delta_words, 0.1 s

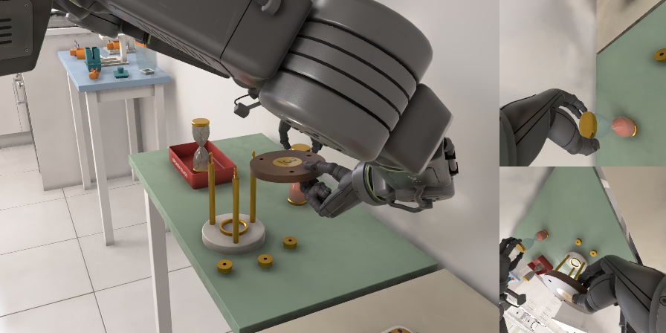R 94 333 687, -67 -11 74, -8 99 8, 8, tips 13 28 104, 20 49 105, 6 49 105, -8 36 47, -18 35 43. L 111 405 960, 13 94 32, -92 0 38, 44, tips 13 -10 105, 20 -68 106, 5 -65 105, -9 -34 55, -18 -33 50. Base. Camera 533, 0 42 91, 100 -1 0

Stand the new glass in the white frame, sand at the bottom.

R right 0 close 8t500511497i499494498m499495498r500500500l500500500 L down 2 tipaway 0 close 8t500496500i500505500m500505500r500500500l500500499 B500500500
